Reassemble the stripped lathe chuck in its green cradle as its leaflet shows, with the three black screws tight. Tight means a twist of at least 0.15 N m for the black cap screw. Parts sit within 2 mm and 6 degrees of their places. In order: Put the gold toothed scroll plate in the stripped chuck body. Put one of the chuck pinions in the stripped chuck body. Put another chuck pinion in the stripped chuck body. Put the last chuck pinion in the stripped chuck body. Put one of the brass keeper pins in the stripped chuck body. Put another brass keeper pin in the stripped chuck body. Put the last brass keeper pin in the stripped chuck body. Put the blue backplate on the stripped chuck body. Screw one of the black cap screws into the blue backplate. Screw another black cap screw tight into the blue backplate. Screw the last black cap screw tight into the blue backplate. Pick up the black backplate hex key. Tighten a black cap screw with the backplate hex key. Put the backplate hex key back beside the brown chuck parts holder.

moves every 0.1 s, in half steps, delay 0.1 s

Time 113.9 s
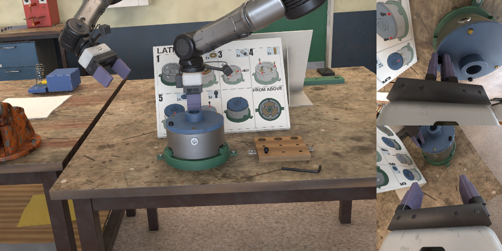C520 R445573549567567468457500410080e432512638 L497597544499600500496500400011e560518502

hold
L501500502500498500510
L501500502500498500504
hold
L500500500
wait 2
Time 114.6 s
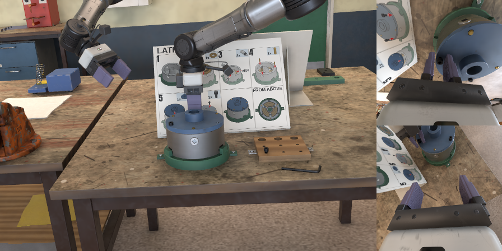C520 R445573549567567468457500410080e432512638 L497597544499600500496500400019e560518502

hold
L500502503
L502504509500498497500
L489504509
L469504510
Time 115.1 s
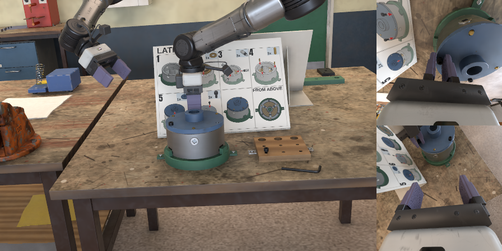C520 R445573549567567468457500410080e432512638 L497598544500600500498500400016e560519503

L466502503
L478500490
L507500484
L534500487
L551500489
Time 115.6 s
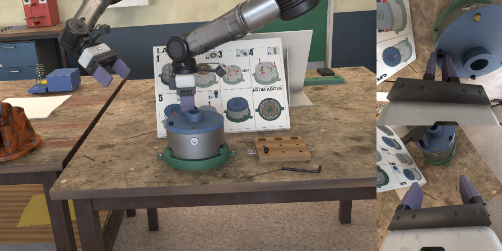C520 R444573550567567468457500410080e432512638 L493598543500600501498501400016e558519505

L553500489
L540500498
L519500510
L492500515
L466500513
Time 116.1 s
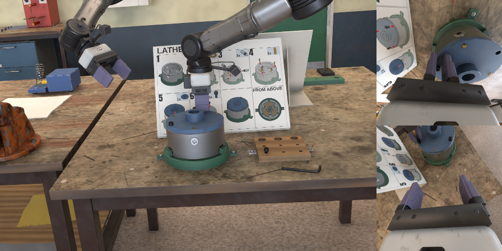C520 R445573549567567468457500410080e432512638 L503598544500600500498500400016e563518499

L452500509501500502500
L448500510
L462500501
L480498488
L506498485
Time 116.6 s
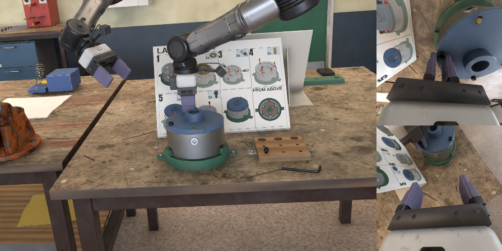C520 R445573549567567468457500410080e432512638 L492598544500600500498500400015e557519506

L532500489
L549500490
L553500489
L540500498
L519500510
